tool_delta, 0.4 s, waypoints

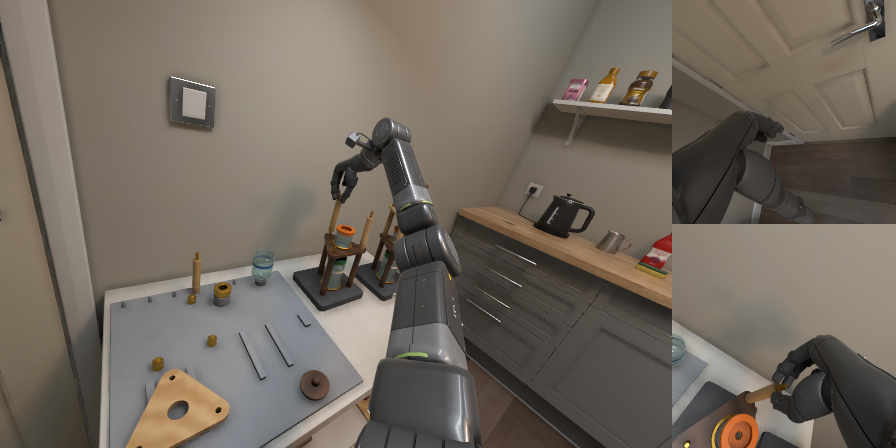R 61 204 713, -1 100 1, -61 -1 79, 10, tips 15 34 124, 24 58 126, 6 59 126, -10 41 66, -22 39 60. L -441 115 0, 0 100 0, 92 0 -38, 96, tips 15 12 123, 21 -106 124, 4 -106 125, -13 -107 122, -28 -104 102. Base. Head -68 17. Camera 498, 9 37 92, 97 -23 0

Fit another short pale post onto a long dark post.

R500500500500500500490t501511497i499492498m500494498r500500497l501500497 L500500500 B500500500 E501500
